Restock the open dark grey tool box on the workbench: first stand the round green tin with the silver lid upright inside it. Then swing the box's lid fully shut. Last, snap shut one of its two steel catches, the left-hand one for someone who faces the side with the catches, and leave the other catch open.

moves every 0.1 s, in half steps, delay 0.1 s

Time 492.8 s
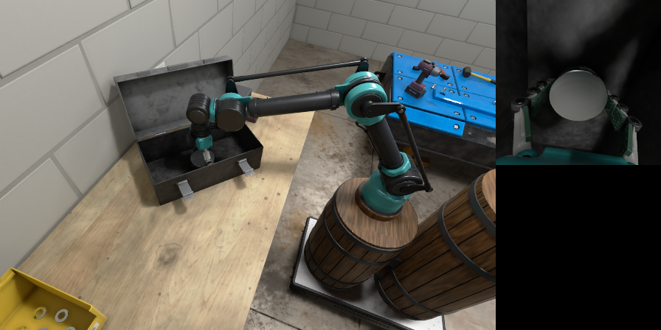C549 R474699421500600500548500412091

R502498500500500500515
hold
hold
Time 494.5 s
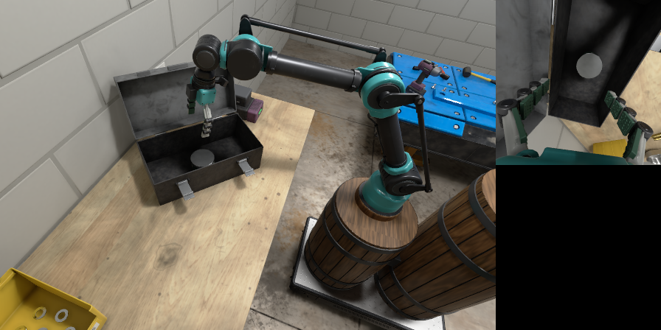C549 R471651427481598499549509414107

R488390527498498530500
R486390529500496530500
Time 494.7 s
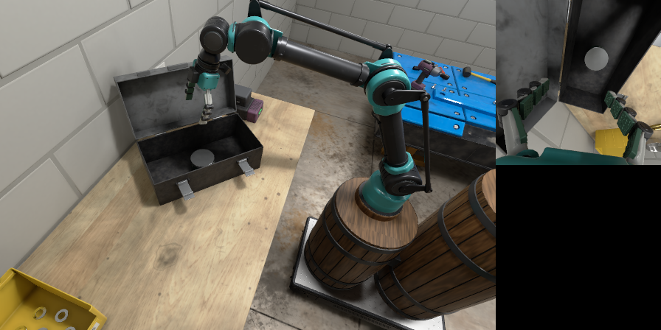C549 R469640430471596498549513414107

R483392533500498530500
R476408546500498528500
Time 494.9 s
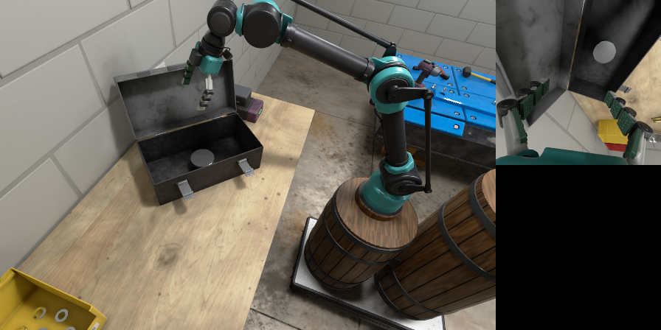C549 R468628433461592497549518414107

R465432568500496526500
R456470583498498522500
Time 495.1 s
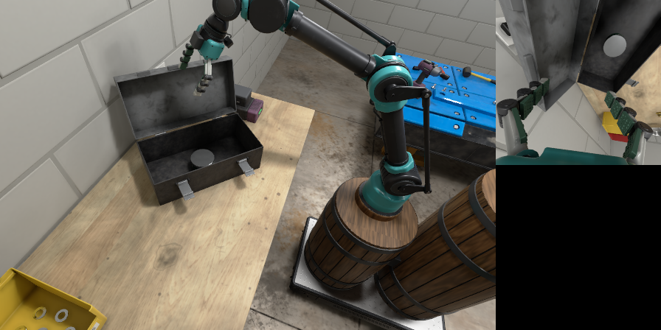C549 R466620437455589497548521415107

R453508589499500514500
R462534581499500508500
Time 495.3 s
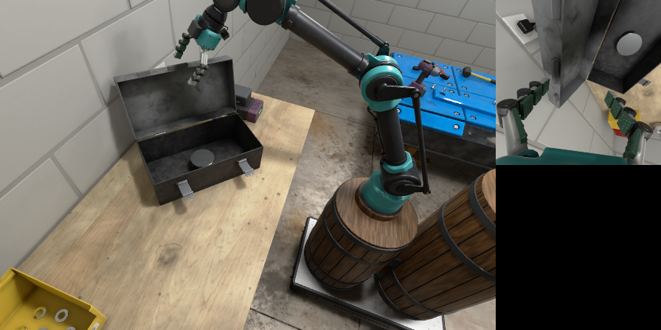C549 R459617448447585496547524415107

R475548560
R489548539502500502500
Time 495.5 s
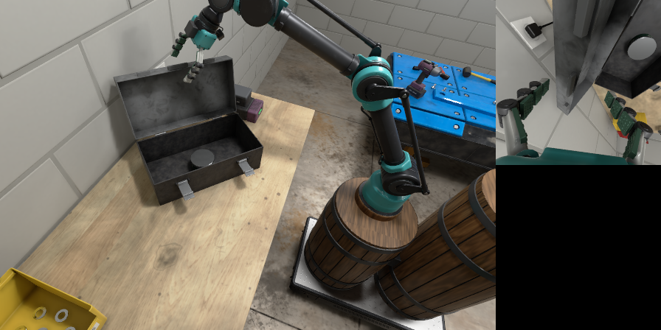C549 R455622457446584495546525415107

R498536522
R503520510
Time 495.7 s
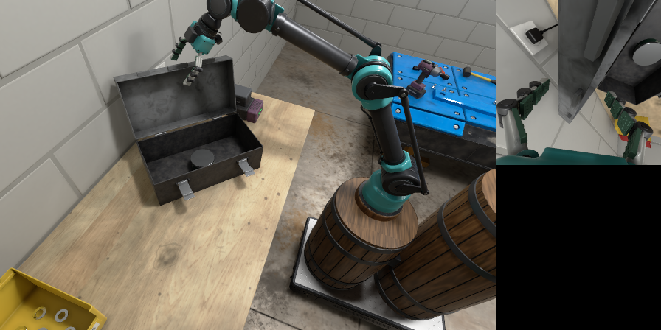C549 R454628460445584495546526415107

hold
hold
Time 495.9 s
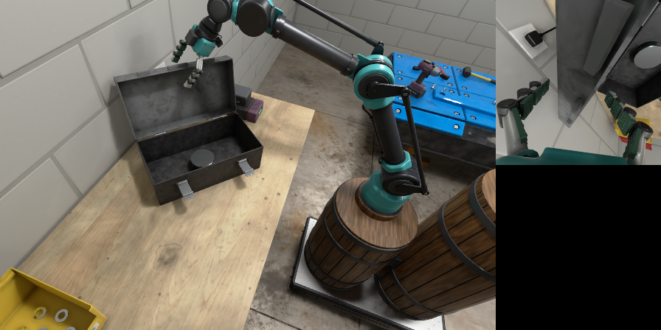C549 R454630461445584496546526415107

hold
hold
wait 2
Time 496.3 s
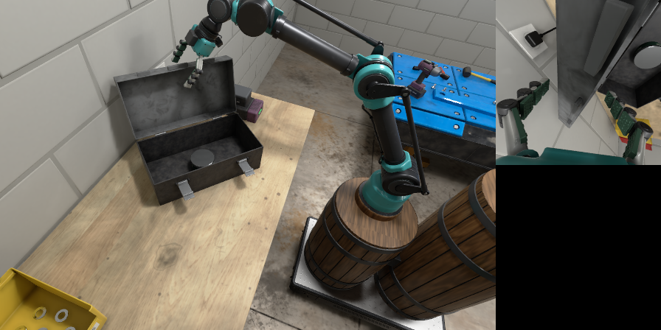C549 R454630461445584496546526415107

R502498494
hold
hold
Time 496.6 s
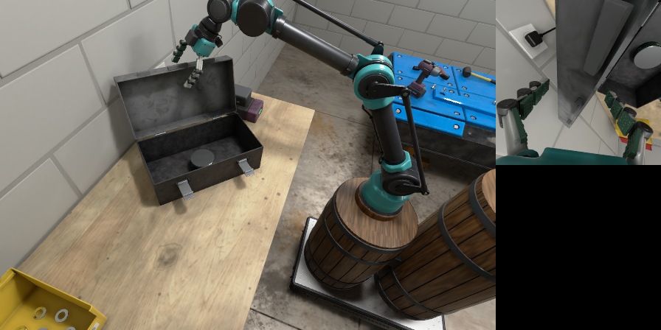C549 R454630461445584496546526415107

hold
R502496498500500500463
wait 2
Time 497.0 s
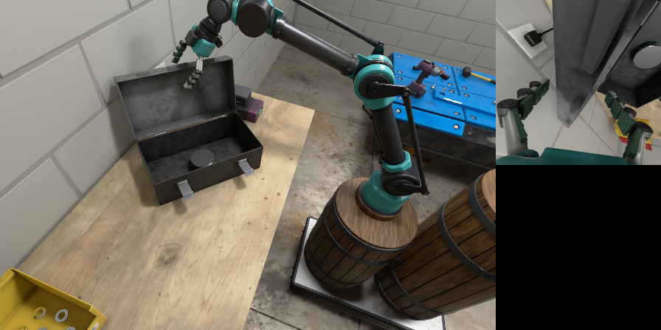C549 R454630461445584496546526415107

R502496500
hold
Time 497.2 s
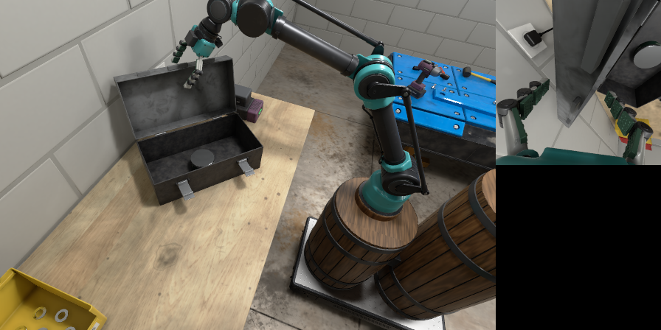C549 R454630461446584496546526415106

hold
hold
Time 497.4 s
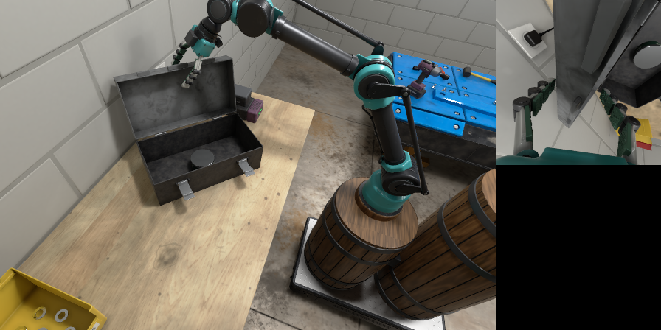C549 R454630461446584496546526415090

hold
hold
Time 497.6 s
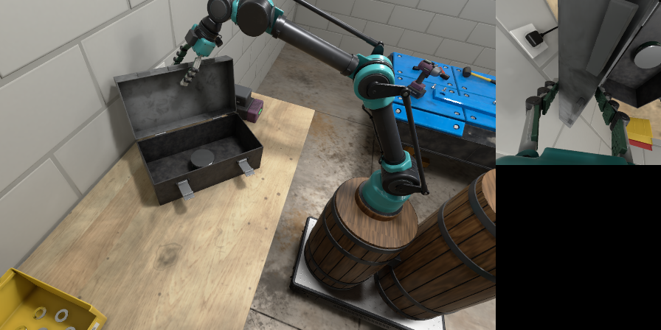C549 R454629461445584496546526415071

hold
R505496488502500500500
R514484469508502499500
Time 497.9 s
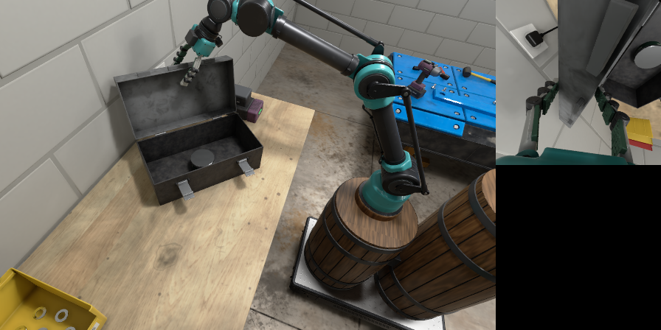C549 R454629461445583496546526415071

R526474446516502497500
R538472427524504496500
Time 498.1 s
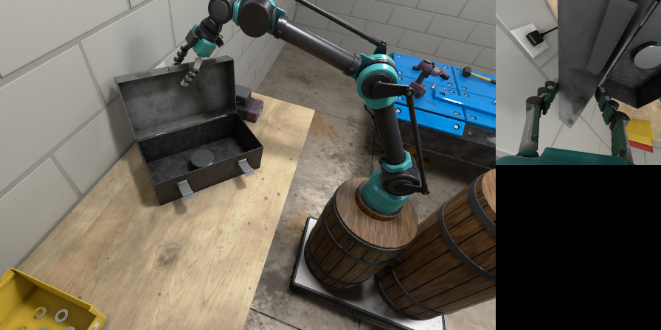C549 R456628459445584499545529416071

R545474413528506496500
R547482407528506496500
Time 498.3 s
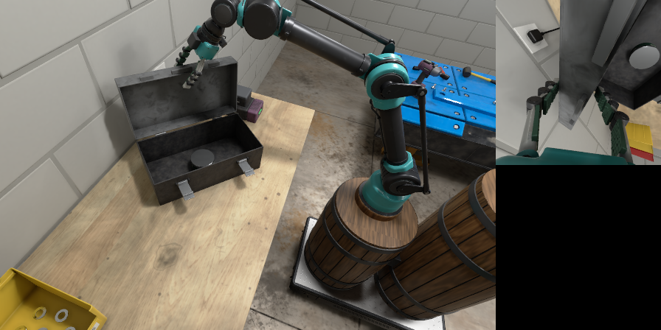C549 R459625451446584507544536418070

R547492407526506496500
R547504407526508498500
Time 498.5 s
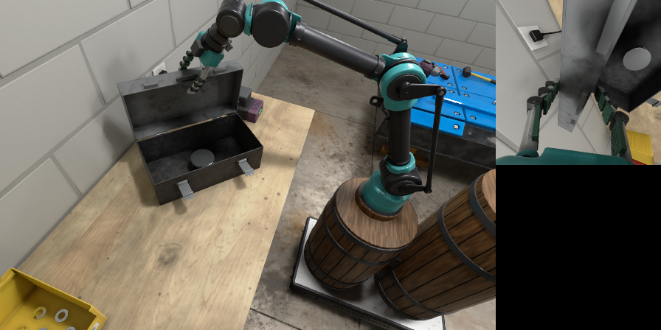C549 R464624442448583518543544421070

R545516409528508498500
R545530413528508498500
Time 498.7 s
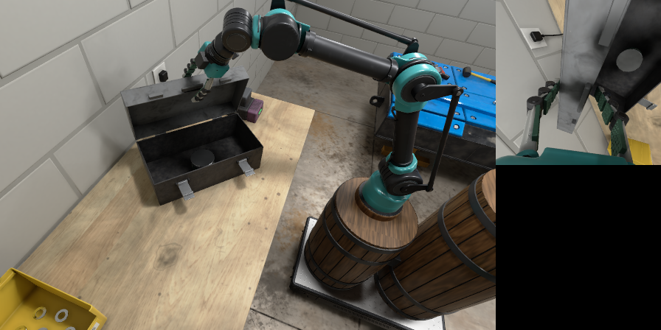C549 R469624431449581528540552425070

R542542419526510498500
R542552427526512498500
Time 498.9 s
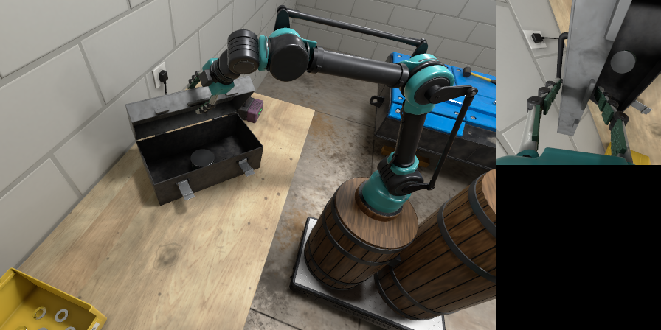C549 R474628422450578539538560430070

R537562435526512498500
R535570440526512498500
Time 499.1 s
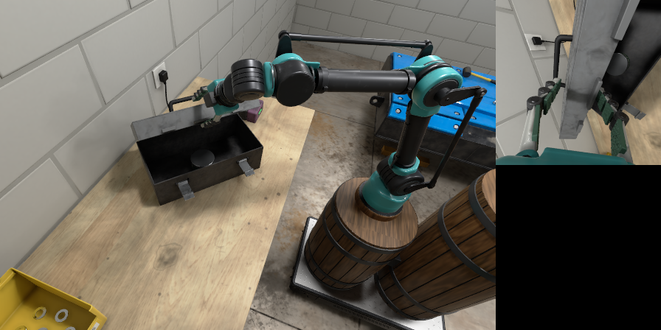C549 R478634413452573549535567435070

R530572448524514500500
R525568460522512500500
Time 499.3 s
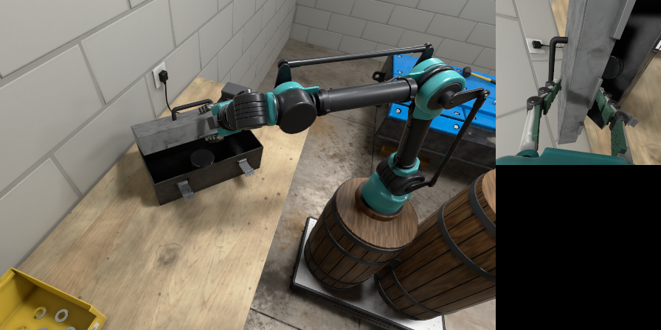C549 R482642407454567558533573441070

R518562469518510499500
R514556479514508501500
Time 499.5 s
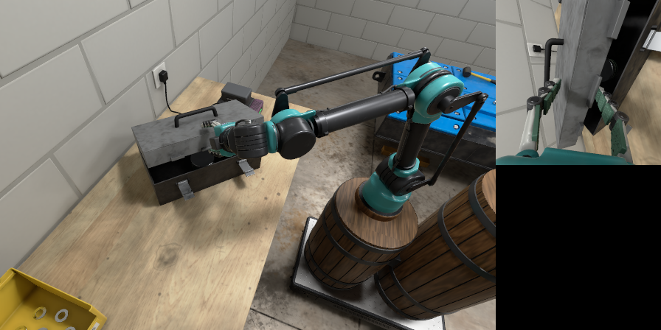C549 R484650402457561566530579446070

R509548487512506501500
R507538492510504503500
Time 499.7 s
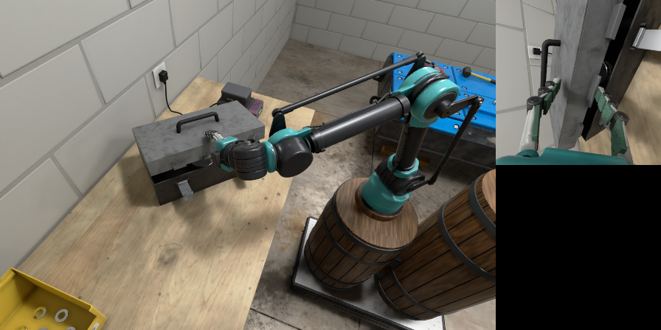C549 R486657399459557571527582450070

R504530496506502502500
R504524498504500502500
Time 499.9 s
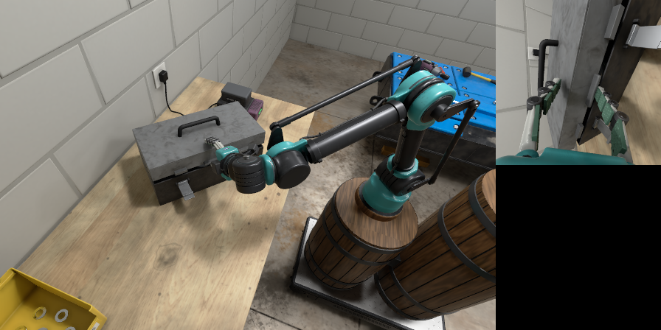C549 R486661398459554574526584453070

R504516500504500502500
R504506500
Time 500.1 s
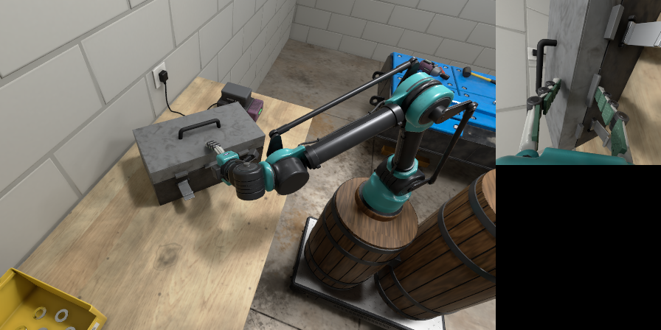C549 R486664398459552575525586455070

hold
hold
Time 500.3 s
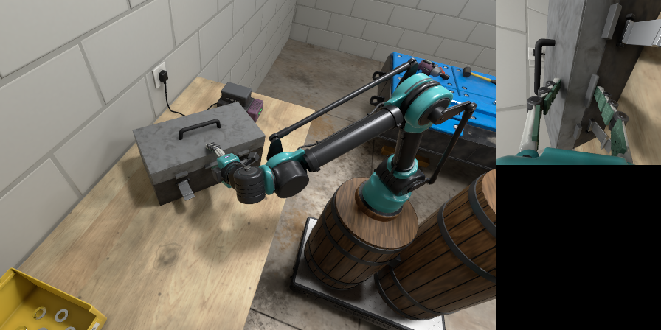C549 R487666398458550576524587456070

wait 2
R502498504
hold
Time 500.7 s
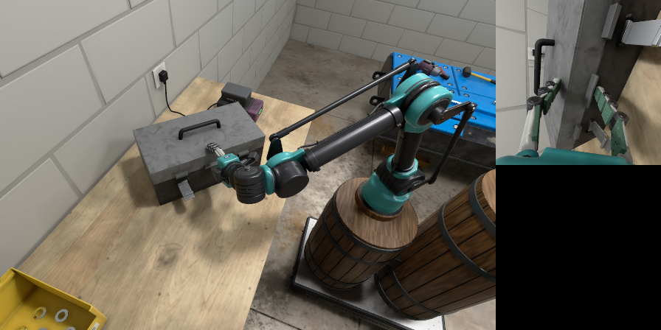C549 R487666398458550576524586456070

R502498504
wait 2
R508498477
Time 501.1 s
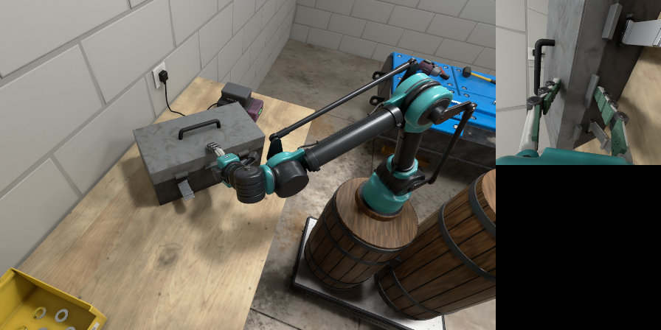C549 R486666398458550576524587456070

R514498447
R512500419
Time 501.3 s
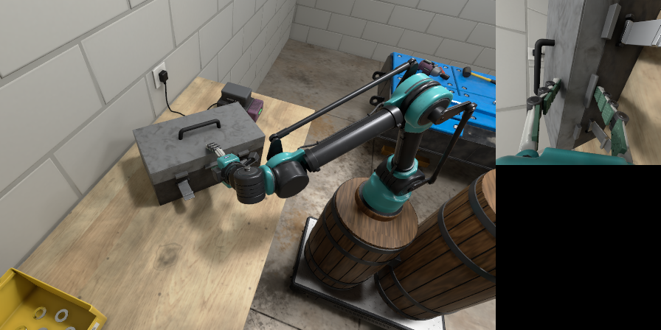C549 R487666396458550576524586456070

R503506404
R477520408
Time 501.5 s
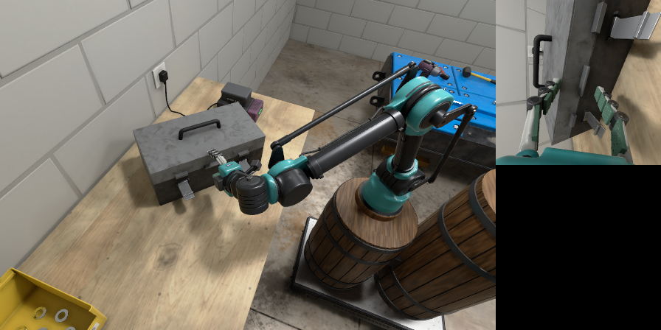C549 R488666388458550576524586456070

R452532422
R438546443
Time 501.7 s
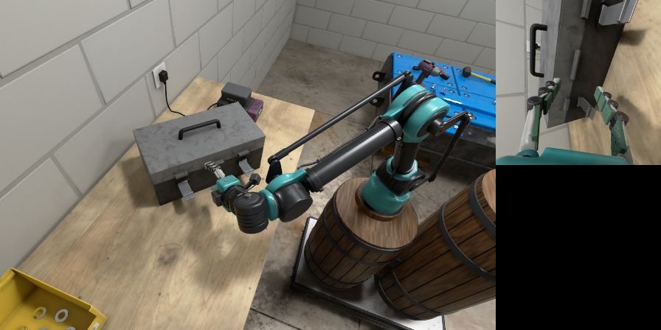C549 R487668379458550576524586456070

R439552463
R444540502
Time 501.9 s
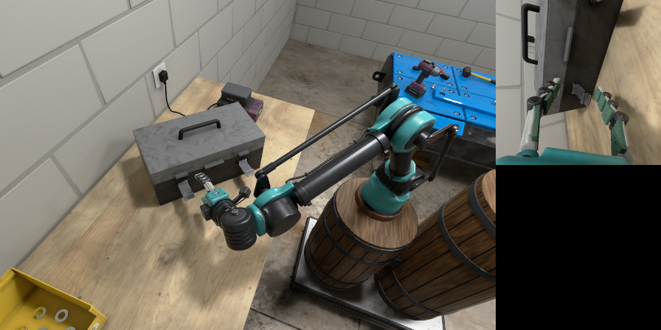C549 R479674370459550576524586456070

R453518533
R472476532
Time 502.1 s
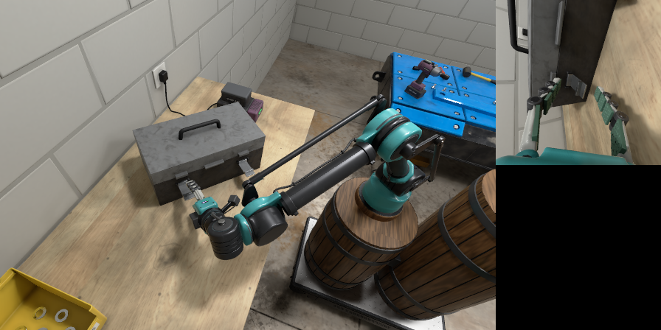C549 R472679369459550576524587456070

R491438517
R497422512
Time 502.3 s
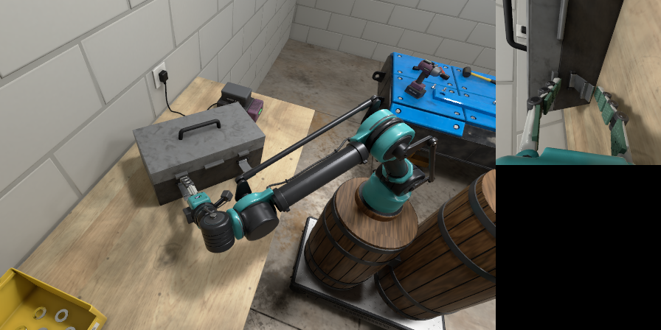C549 R468678373459550576524586456070

R493422519
R488432529
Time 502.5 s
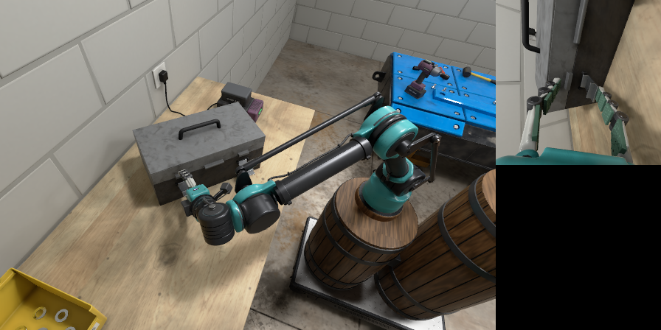C549 R468672373459551576525586456070

R483448537
R485472535
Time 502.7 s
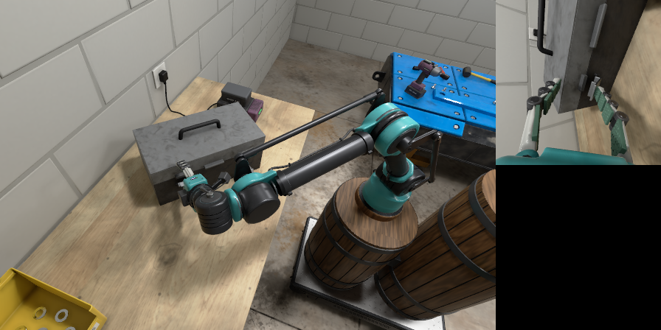C549 R466662377459551576525586455070

R490490527
R495498516502500502500
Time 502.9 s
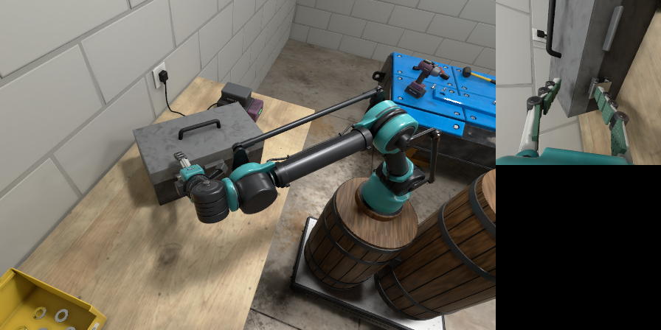C549 R464659381459551576525586455070

hold
hold
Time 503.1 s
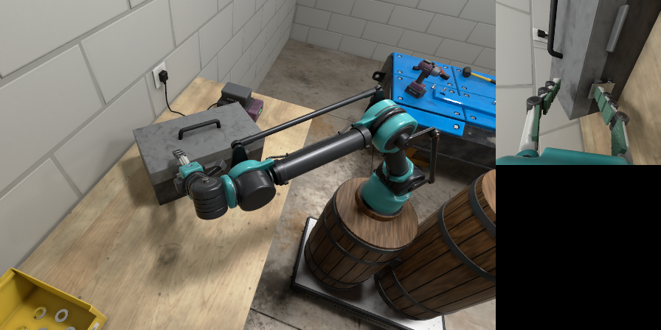C549 R464659382459551576525586456070

R502498504
R504496500502500500540
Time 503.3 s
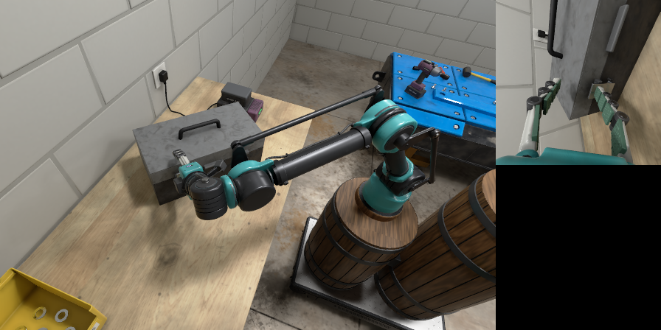C549 R463659382459550576524586456070

R513492483502500500540
R525482460500500502540
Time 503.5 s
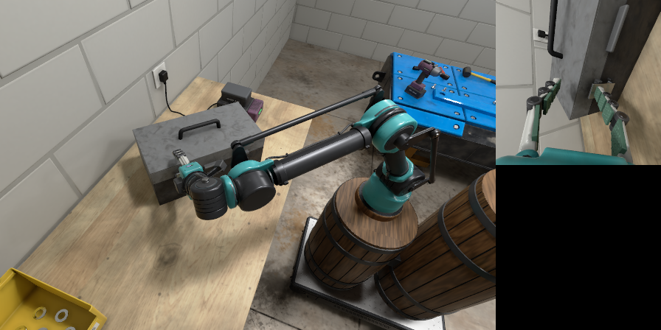C549 R464659382459550576524586456070

R532458444500500502540
R534440444500500500540
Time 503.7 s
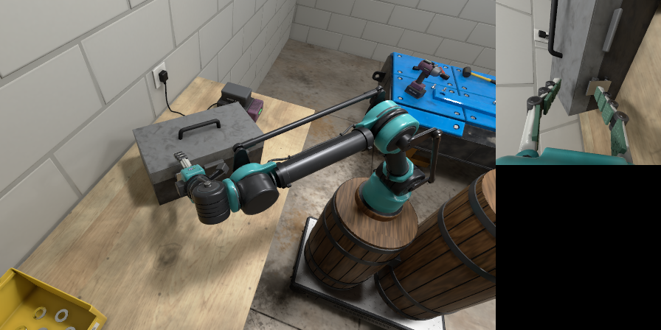C549 R465658379459550576524587456070

R529432456500500500536
R520436471
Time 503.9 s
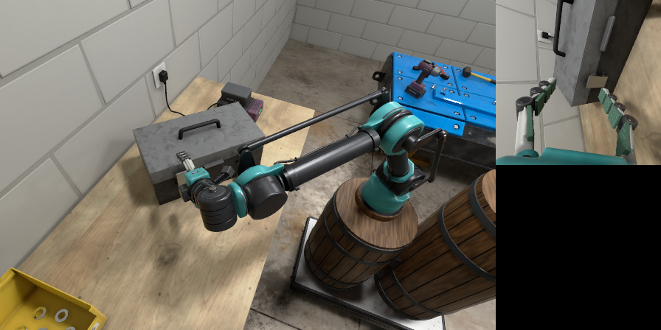C549 R469651371458550576524587456092

R513452483
R509468489
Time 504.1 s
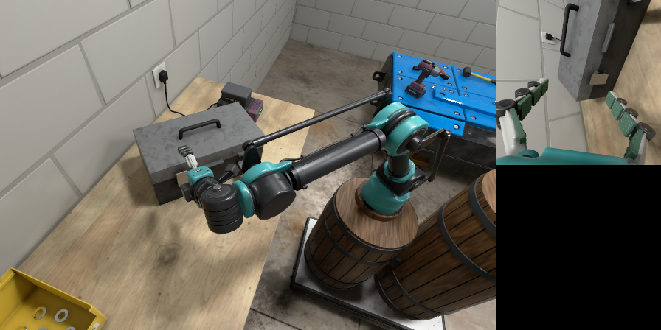C549 R472644368459550576524586456112

R504482496
hold
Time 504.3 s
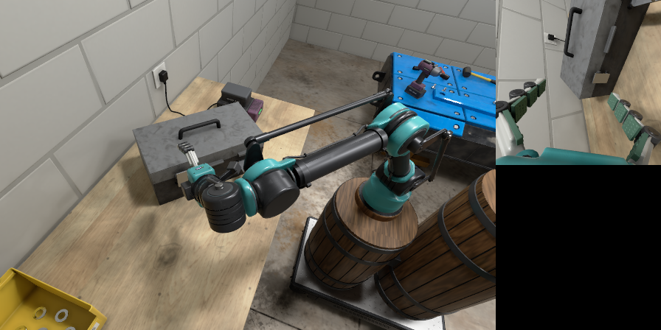C549 R472641366459550576524586456116

R502498502
hold
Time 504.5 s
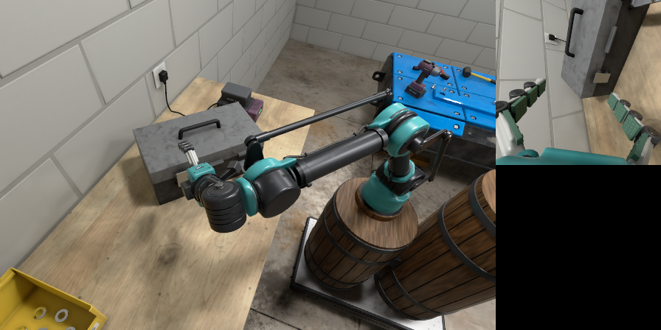C549 R472640366458550576524587456116

hold
hold
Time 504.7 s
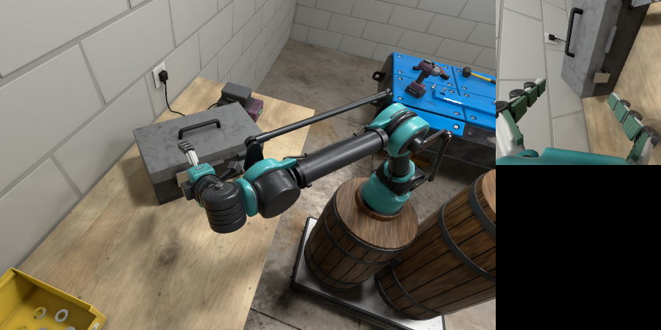C549 R472641366458550576524587456116

hold
hold
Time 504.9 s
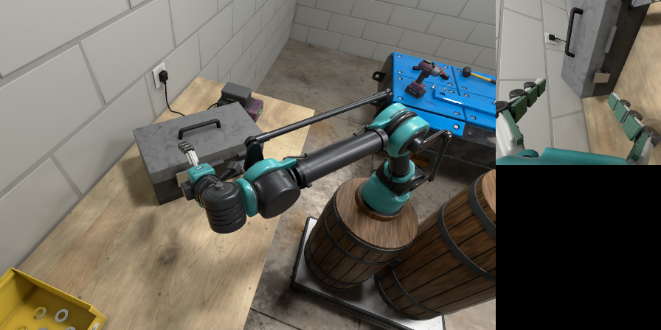C549 R472641366458550576524587456116

hold
hold
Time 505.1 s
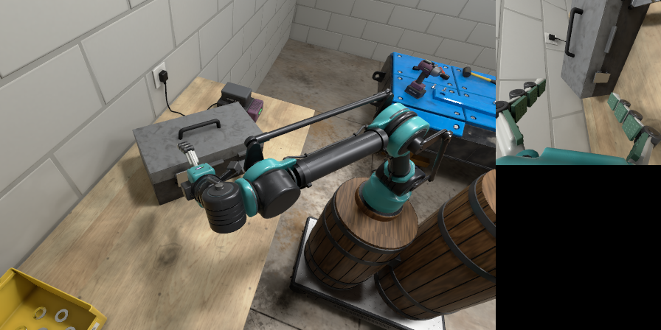C549 R472641366458550576524587456116

hold
hold
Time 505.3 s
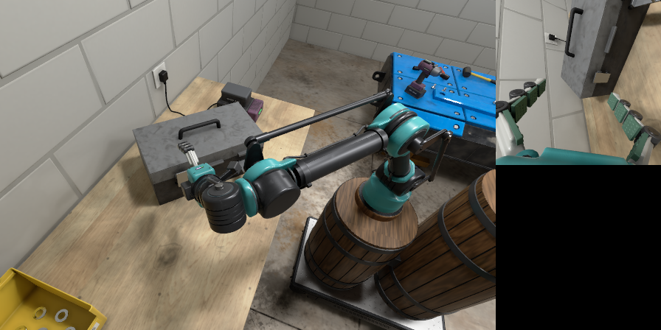C549 R472641366458550576524587456116

done
